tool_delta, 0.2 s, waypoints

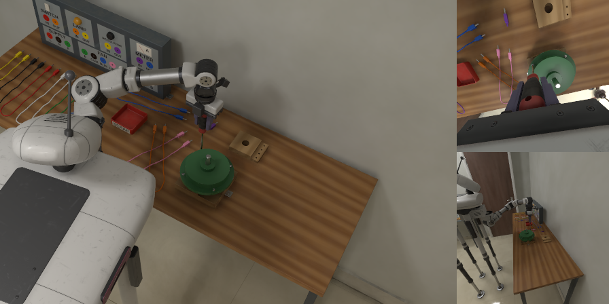R 26 1350 1190, 0 100 -1, 85 0 -52, 32. Base. Camera 1569, 6 78 62, 100 -8 0

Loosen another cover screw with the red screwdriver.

R500501500500500556468 B500500500
